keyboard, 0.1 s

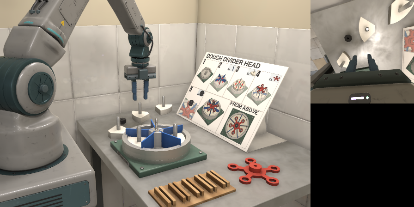R -59 314 1102, -2 100 3, 94 1 34, 32. Base. Camera 1257, 0 30 96, 100 0 0

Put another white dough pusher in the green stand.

> a1 f5 w22 k1
